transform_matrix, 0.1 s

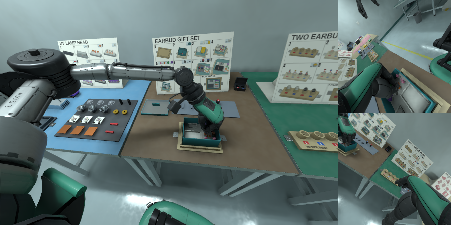R 301 -422 235, 0 0 -100, 98 21 0, 96, tips 15 -12 123, 21 106 124, 4 106 125, -13 107 122, -28 104 102. L 435 13 59, 0 -1 -100, 10 99 -1, 0, tips 11 -41 124, 18 -45 123, 6 -44 70, -10 -41 62, -21 -40 56. Base. Camera 171 32 421, 62 30 -72, 36 -93 -8
right matrix: -0.213 0.977 0.001 0.301 0.977 0.213 0.000 -0.422 0.000 0.001 -1.000 0.235; gripper: 0.096; thumb: 0.015 -0.012 0.123; index: 0.021 0.106 0.124; middle: 0.004 0.106 0.125; ring: -0.013 0.107 0.122; little: -0.028 0.104 0.102
left matrix: -0.995 0.101 0.001 0.435 0.101 0.995 -0.009 0.013 -0.002 -0.009 -1.000 0.059; gripper: 0.000; thumb: 0.011 -0.041 0.124; index: 0.018 -0.045 0.123; middle: 0.006 -0.044 0.070; ring: -0.010 -0.041 0.062; little: -0.021 -0.040 0.056
base: 0.000 0.000 0.000

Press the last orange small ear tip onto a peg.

right matrix: -0.213 0.977 0.000 0.302 0.977 0.213 0.000 -0.422 0.000 0.000 -1.000 0.235
left matrix: -0.995 0.101 -0.003 0.435 0.101 0.995 -0.007 0.015 0.002 -0.007 -1.000 0.054; thumb: 0.016 -0.049 0.122; index: 0.018 -0.041 0.122; middle: 0.006 -0.044 0.069; ring: -0.010 -0.041 0.061
base: 0.000 0.000 -0.001
